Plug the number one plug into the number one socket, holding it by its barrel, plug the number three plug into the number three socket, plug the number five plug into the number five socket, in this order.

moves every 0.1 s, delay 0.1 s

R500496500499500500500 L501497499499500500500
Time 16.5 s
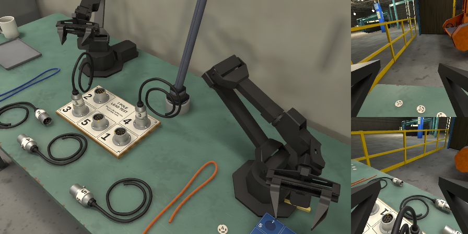C543 R414627480501509400400496498066 L561643324456508411412515545066

R500495499499500499500
R499494498
R498494496502502494500
R496492494505504487500
R495492492509506479500
R495492491512509472500
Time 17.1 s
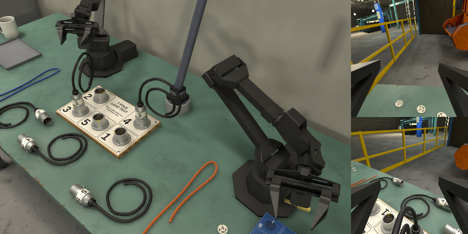C543 R414626479500512401400503501066 L561643324456508411412516545066

R494493490513511468500
R492494490514514466500
R491495490514515467500
R493496491514515468500
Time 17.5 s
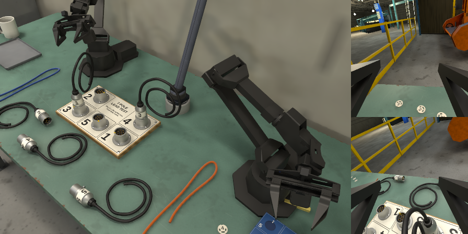C543 R412626477495528404408537515066 L561643324456508411412516545066

R495496491514516467500
R495496491513517467500
R495496491513518467500
R495496491513519468500
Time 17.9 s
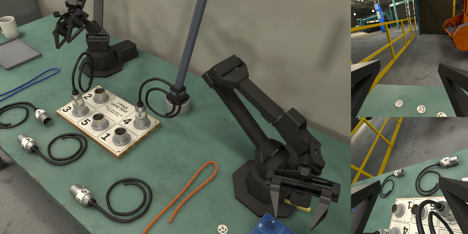C543 R410626474491545411431562538066 L561643324456508411412516545066

R495497491513520468500
R494497492513521469500
R493498492512522469500
R493498492512523470500
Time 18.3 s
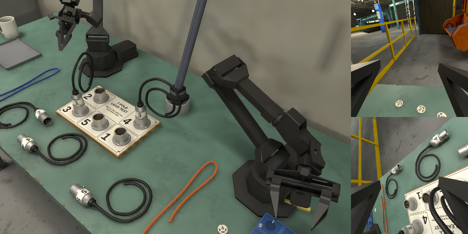C543 R408627472492561421466573560066 L561643324456508411412516545066

R494499491513523470500
R494500491513524471500
R494501491513525472500
R494501492513526473500
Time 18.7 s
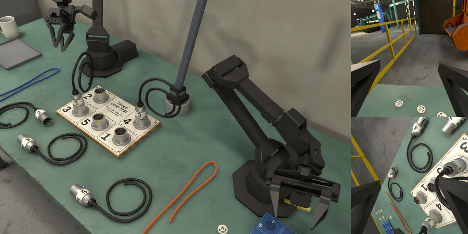C543 R406628470495574433507567574066 L561643324456508411412516545066

R495501492514526474500
R495501493514526474500
R495502493514527475500
R495502494514527475500
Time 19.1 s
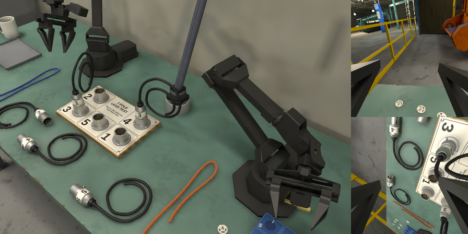C543 R405629469499583445541551576066 L561643324456508411412516545066

R495503494515528476500
R495504493516528477500
R495505493516528478500
R495506493517528479500
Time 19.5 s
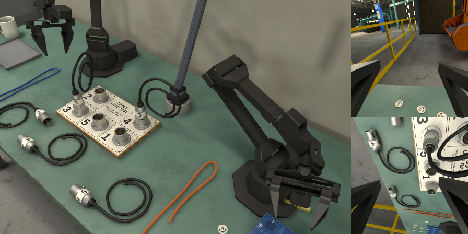C543 R404632467509591460576519562066 L561643324456508411412516545066

R495507493517529480500
R495507493518529481500
R496508493519529481500
R496508493519529482500
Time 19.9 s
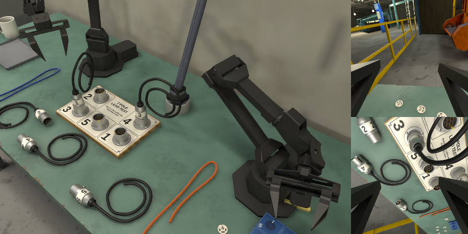C543 R402635465519595475593491535066 L561643324456508411412516545066

R496508493520528482500
R496509492521528483500
R496510492522528484500
R496511493522528485500
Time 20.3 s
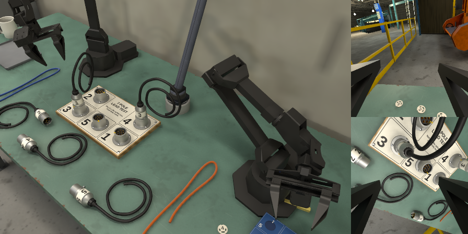C543 R401639464531594489595468499066 L561643324456508411412516545066

R496512494523527486500
R495514495524527487500
R495515495525526487500
R495517496526526488500
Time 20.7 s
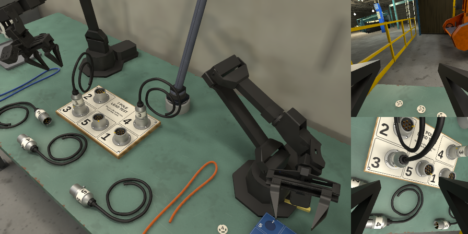C543 R400645462544590502583460461066 L561643324456508411412516545066

R496518496526525489500
R496520496527525489500
R496522497528524490500
R496524497529523491500
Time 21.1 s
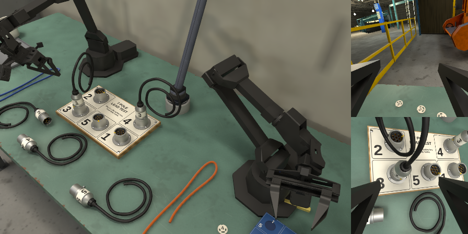C543 R399652461557581514563468429066 L561643324456508411412516545066

R497525497529521492500
R498527497527519492500
R499522497521514494500
R499513497
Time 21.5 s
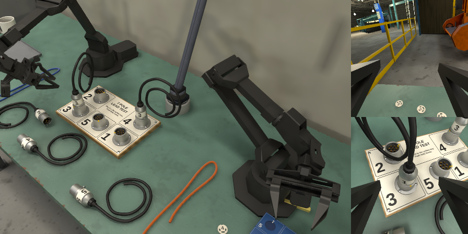C543 R399661461568569524542491410066 L561643324456508411412516545066

hold
hold
R499497498
R500502499501502499500
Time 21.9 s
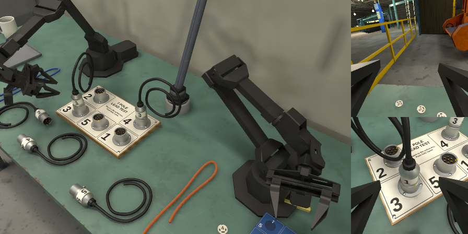C543 R399664461570566527538497408066 L561643324456508411412516545066

R502508499502503499500
R502509499
hold
R501502499501501500500
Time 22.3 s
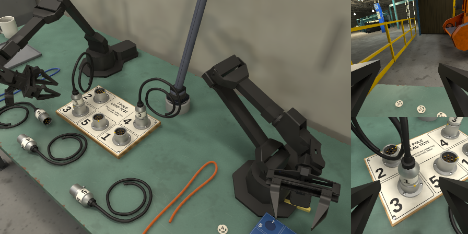C543 R399667461571565527536499407066 L561643324456508411412516545066

hold
hold
R506501502497500501500
R512504504496500503500
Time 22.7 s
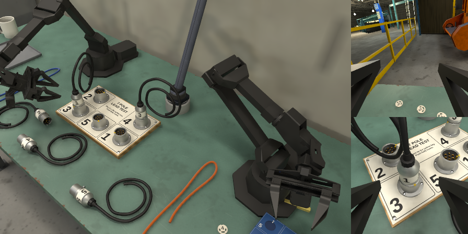C543 R399667461571565527536500407066 L561643324456508411412516545066

R518511507495501504500
R522511508494501505500
R527512508
R529513508494500502500
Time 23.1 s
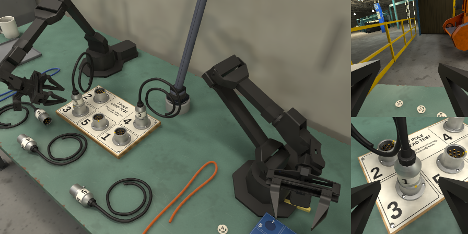C543 R404675463571566526534500406066 L561643324456508411412516545066

R527510507
R522504506
R514498503
R509493500
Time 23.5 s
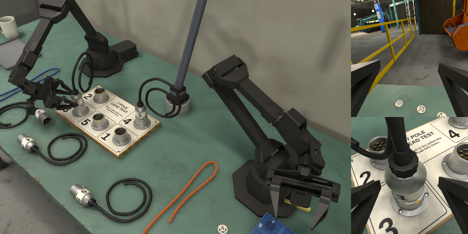C543 R412682466570566526535500406066 L561643324456508411412516545066

hold
hold
hold
R501486497496500501460
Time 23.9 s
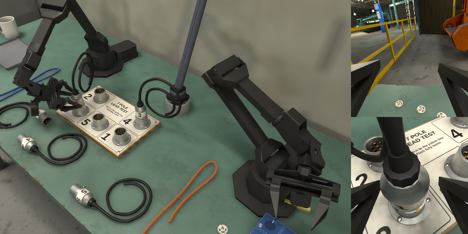C543 R413683466570566526535500406066 L561643324456508411412516545066

R501486497496500501460
R501486497496500501460
R501486497496500501460
R501486497496500501460
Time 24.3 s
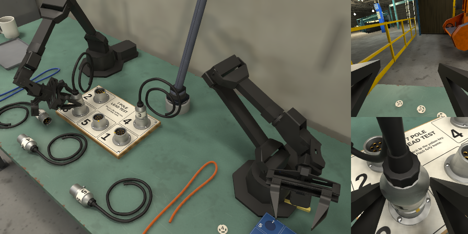C543 R413683467570566527535501406040 L561643324456508411412516545066

R502486495495501501460
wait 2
R508479489495500500500
R512475487495500499500
R506481499493500497500
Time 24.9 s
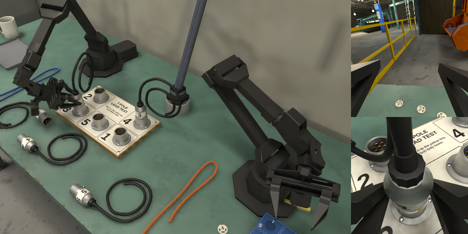C543 R413683467569567527535502406039 L561643324456508411412516545066

R500486509491500495500
R509479495493500496500
R517472481498500500500
R509478491497499500500
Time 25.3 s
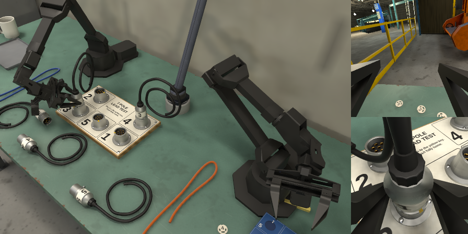C543 R413683467571566524535497406039 L561643324456508411412516545066

R500485504494499496500
R508478493493500495500
R515471482495500498500 L500497499
R507478492496500499500
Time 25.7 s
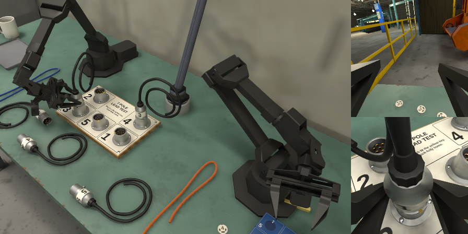C543 R413683467570566526535500406039 L561643324456508411412516545066

R498485504493500496500 L500497499
R506477494493500495500
R514469483495500498500
R507477494496500499500
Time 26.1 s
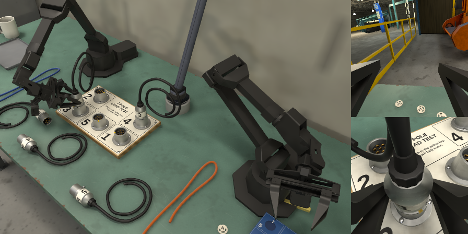C543 R413683467571565527535500406039 L561643324456508411412516545066

R499486507493500496500 L501497499
R506480496493500496500
R513472484496500499500
R507478494497500500500
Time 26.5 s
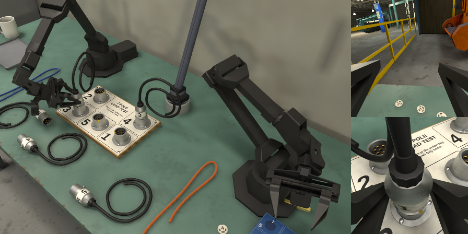C543 R413682467571565526535499406039 L561643324456508411412516545066

R500485505494500497500
R508477495493500496500
R515468483496500498500
R507475494496500499500
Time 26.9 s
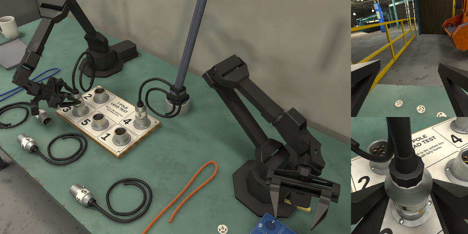C543 R413682467571565527535500406039 L561643324456508411412516545066

R498483506493500496500
R505476496493500495500
R514467483496500499500
R512469485498500501500
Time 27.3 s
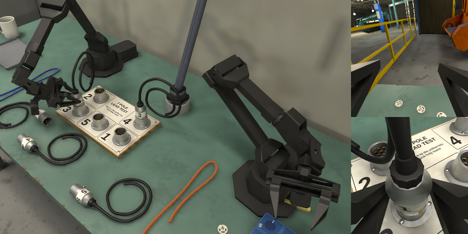C543 R413681467572564527535500406040 L561643324456508411412516545066

R507474492495500498500
R505478495
R505478495492501495500
hold
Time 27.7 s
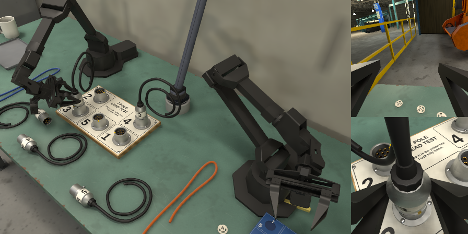C543 R413680467571564528536501407039 L561643324456508411412516545066

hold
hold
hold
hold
